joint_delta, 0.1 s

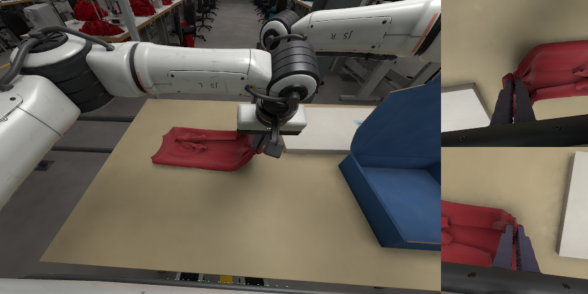R joints 112 18 -113 77 -73 73 55, 570 -87 920, 17 3 -99, -1 -100 -3, 8. L joints 98 0 -90 92 -102 90 -88, 454 -86 923, 35 -2 -94, 0 100 -2, 6. Torso joints 292. Base. Head 3 49. Camera 148 4 1258, 66 3 -75, 5 -100 0

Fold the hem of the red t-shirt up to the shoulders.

R515474503486512500512498 L507557518552508496502499 B500500500 E501500
